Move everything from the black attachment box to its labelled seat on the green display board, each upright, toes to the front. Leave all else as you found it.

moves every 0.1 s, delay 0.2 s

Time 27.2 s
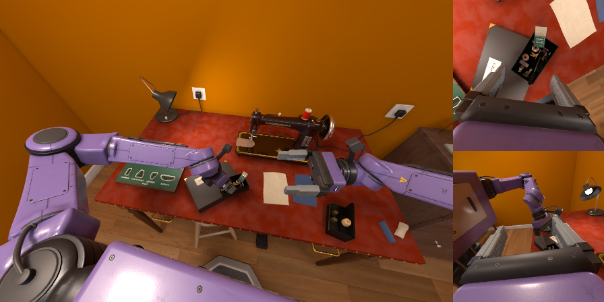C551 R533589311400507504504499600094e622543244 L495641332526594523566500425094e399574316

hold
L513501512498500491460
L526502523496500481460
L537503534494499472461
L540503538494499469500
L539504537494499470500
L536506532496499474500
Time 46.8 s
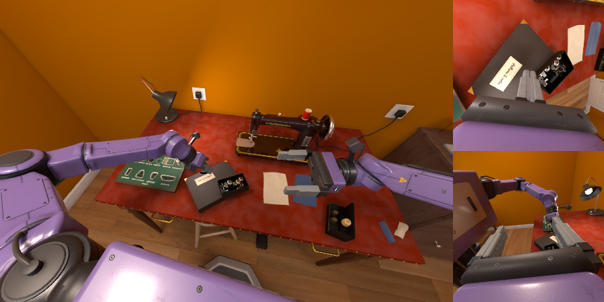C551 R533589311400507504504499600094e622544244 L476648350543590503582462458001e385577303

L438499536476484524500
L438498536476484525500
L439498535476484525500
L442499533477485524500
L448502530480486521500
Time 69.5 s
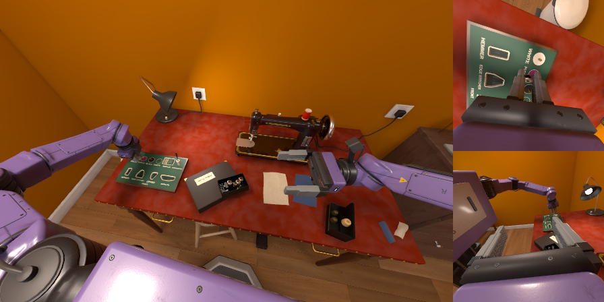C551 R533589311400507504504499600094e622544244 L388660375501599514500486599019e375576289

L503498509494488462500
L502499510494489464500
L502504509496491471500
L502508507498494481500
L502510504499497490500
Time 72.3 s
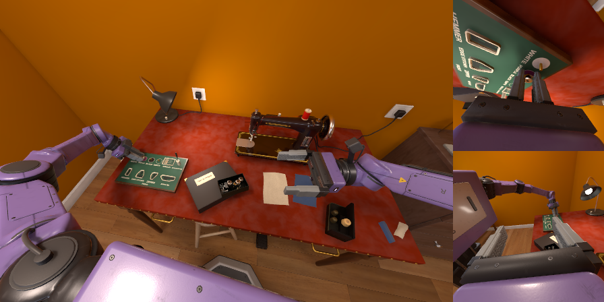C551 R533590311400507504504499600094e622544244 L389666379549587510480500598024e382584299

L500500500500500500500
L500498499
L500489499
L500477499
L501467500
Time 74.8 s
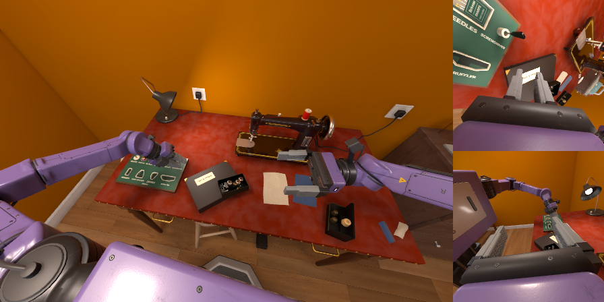C551 R533590311400507504504499600094e622544244 L454646355556581517580442513026e372575283

L556499478523533504500
L556499478522533504500e514507525
L556499477522533504500
L556500477522533503500
L556499477523533503500
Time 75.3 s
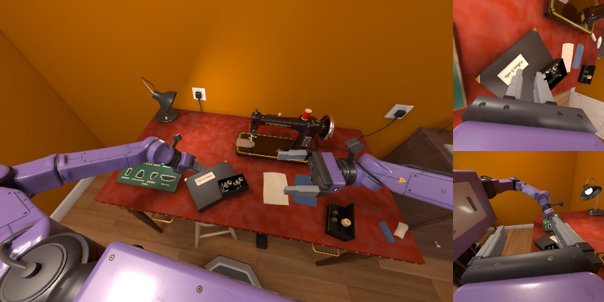C551 R533590311400507504504499600094e622543244 L478646345559579515575452455026e377577292

L556499477522533503500
L556499478523533503500
L556501478522533503500
L554503480521531503500
L545507485516523502500e534508529
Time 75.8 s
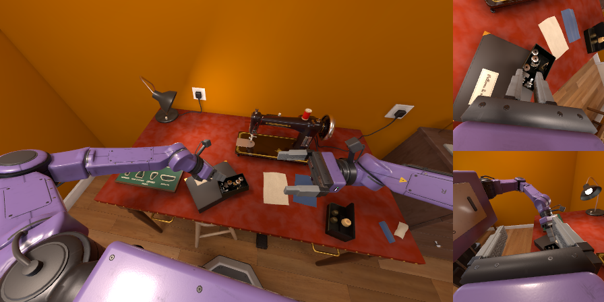C551 R533589311400507504504499600094e622544244 L499646337562577512548475416026e387579305

L533509491510515501500e525510520
L519509496e517507512
L510506499e509505506
hold
L501502500
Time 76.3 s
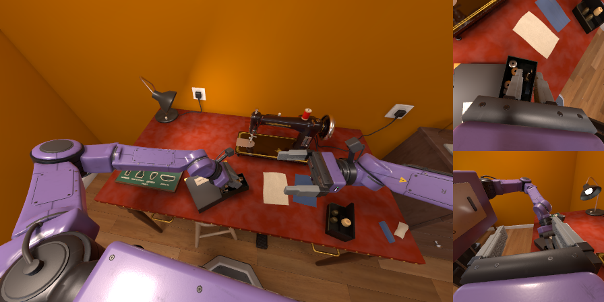C551 R533590311400507504504499600094e622544244 L510648334563577510532485407026e396581314

hold
hold
hold
L501501500500500500482
L502503500
L503504500500501500500
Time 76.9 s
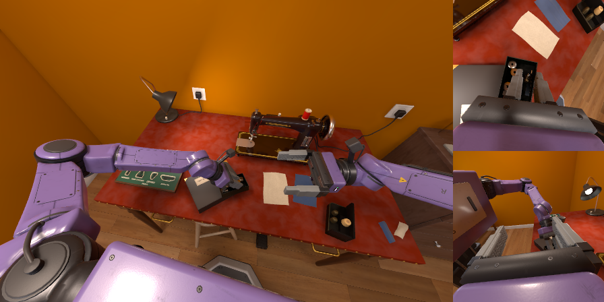C551 R533590311400507504504499600094e622544244 L510649334563577510532485407007e397582314

L504505501
L504505501500502500500
L505506501
L505506501
L505506500
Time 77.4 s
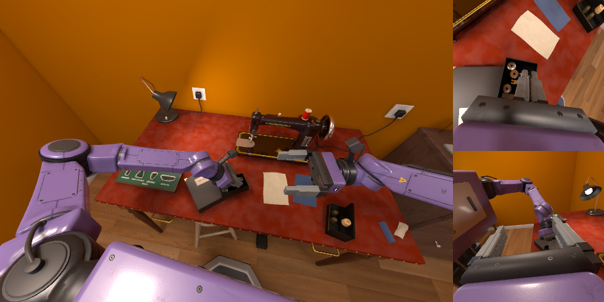C551 R533590311400507504504499600094e622544244 L512651334563577509531485406007e398583315

L505506501
L504506501
L504506501
L505506500
hold
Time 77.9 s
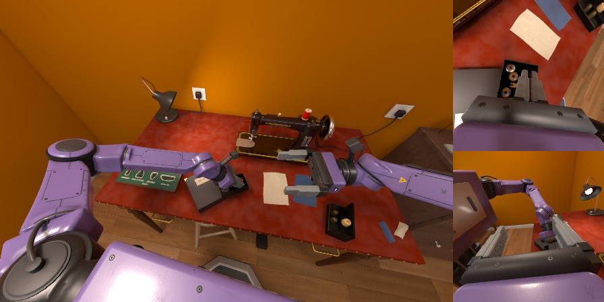C551 R533590311400507504504499600094e622544244 L513653335563577508531485406007e400584316

L503503500
hold
hold
hold
L500500500500500500493
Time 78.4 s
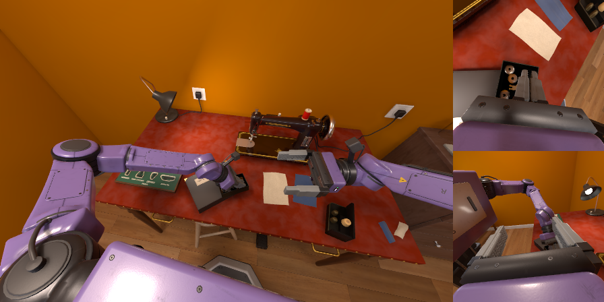C551 R533590311400507504504499600094e622544244 L515655335563577508530485406007e402585317

hold
L500499500
L500496501
L499491501
L499483502
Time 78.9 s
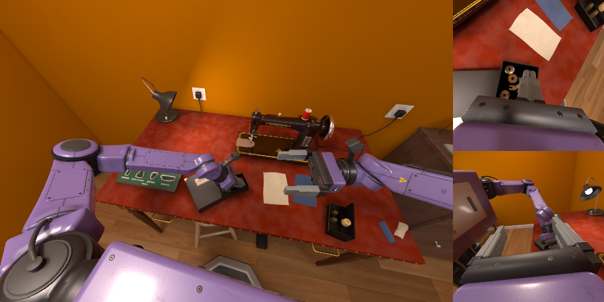C551 R533590311400507504504499600094e622544244 L515654335563577508530485406000e402584317

L498476503
L499477503
L499481502
L499488501
hold
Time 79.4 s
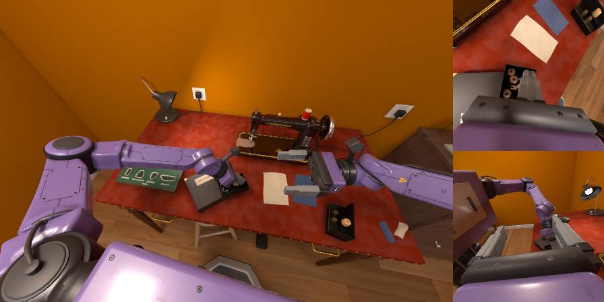C551 R533590311400507504504499600094e622544244 L514647336563577508530485406000e400581316

hold
hold
L500499500
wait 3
L486500504500488501500
L472500508500475502500
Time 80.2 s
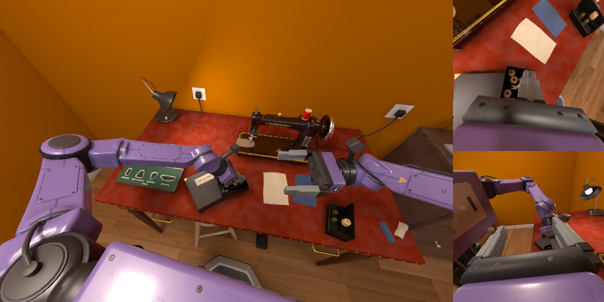C551 R533590311400507504504499600094e622544244 L514645336563577508530485406000e400580316

L459500511500465503500
L454500512500461503500
L452500513500459502500e475505478
L451500513500459502500e480505480
L451500513500458503500e483504484
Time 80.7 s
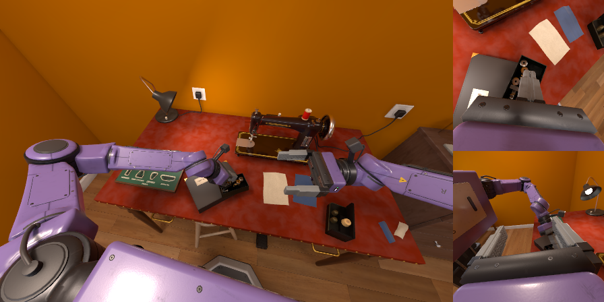C551 R534590311400507504504499600094e622544244 L502646339554579528561486422000e392580310

L450500512499459503500
L449499511499459503500
L449500511500459503500
L448500510500458504500
L448500509500458504500
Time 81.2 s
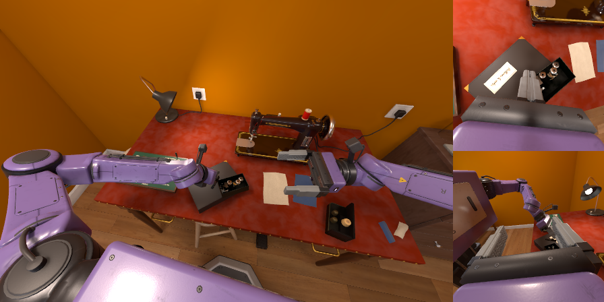C551 R533590311400507504504499600094e622544244 L483646344530581551593488464000e386581304

L448500508499458504500
L448500507499459503500
L448500507499459503500
L448500506499459504500
L448500505499458504500
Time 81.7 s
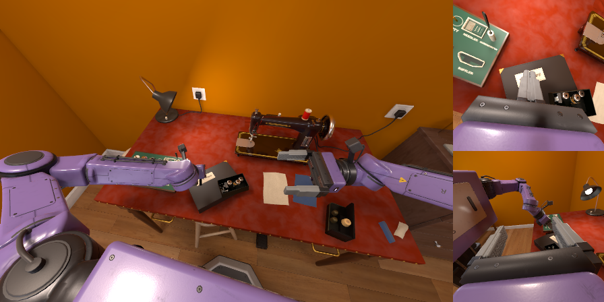C551 R533590311400507504504499600094e622544244 L463646347496582557598492518000e385580303

L449499504499458504500
L449499504499458504500
L450499503499459504500
L450500502499459504500
L451500502499459504500e499502499
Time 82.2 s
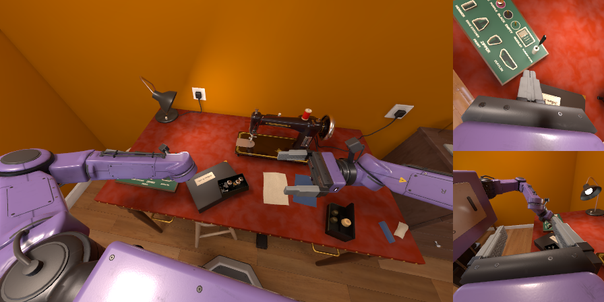C551 R533590311400507504504499600094e622544244 L444646349464582545574496567000e385578304

L451504501499459504500e499502499
L454510501499461503500
L465523500499470502500
L478534500499480502500
L489537499
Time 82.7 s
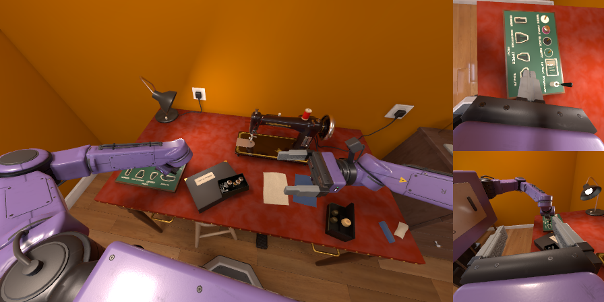C551 R533590311400507504504499600094e622544244 L424648350442580517526499596000e385579303

L496532500
L499522500
L500513500
hold
hold
